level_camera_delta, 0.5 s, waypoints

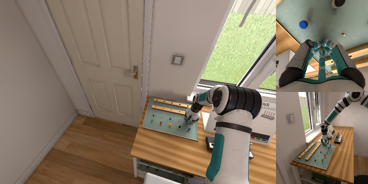R 403 811 527, 0 100 0, 13 0 99, 8, tips 0 -12 147, 11 -3 147, 7 9 147, -7 10 147, -12 -4 146. Base. Camera 845, 0 68 73, 100 0 0

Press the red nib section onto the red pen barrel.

R529418474501501499492t500508496i491503495m493490493r506491494l508503495 B501500500
